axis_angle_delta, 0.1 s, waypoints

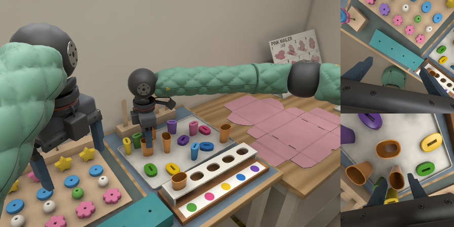R 947 -200 73, 0 0 -100, -77 64 0, 48. L 859 125 273, 0 0 -100, 0 -100 0, 110. Camera 519 324 601, 45 -71 -54, -85 -53 -1

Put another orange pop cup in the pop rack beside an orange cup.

right position: 0.0 0.0 0.0; rotation: 0.08 -0.92 -0.38 0.2; gripper: 2.8
left position: 0.0 0.1 0.0; rotation: -0.35 -0.93 0.05 0.1
